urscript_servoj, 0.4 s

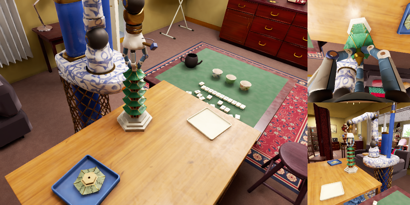R joints 8 -4 0 117 0 67 102, 382 -45 316, 0 0 -100, -35 -94 -1, 17, tips 0 -16 146, 17 5 146, -11 12 145. Torso joints 583. Base. Camera 930 -557 757, -49 59 -64, 73 68 5
servoj([0.1444, -0.0710, 0.0017, 2.0462, 0.0051, 1.1626, 1.7847])
rq_move(224)
set_thumb([0.000, -0.016, 0.146])
set_index([0.017, 0.005, 0.146])
set_middle([-0.011, 0.012, 0.145])
set_torso([0.583])
set_base([0.000, 0.000, 0.0000])

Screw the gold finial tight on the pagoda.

servoj([0.1485, -0.0654, 0.0045, 2.0474, 0.0082, 1.1628, 1.8696])
rq_move(251)
set_thumb([0.000, 0.001, 0.137])
set_index([-0.012, 0.001, 0.130])
set_middle([0.003, -0.010, 0.132])
set_base([0.000, 0.000, 0.0002])
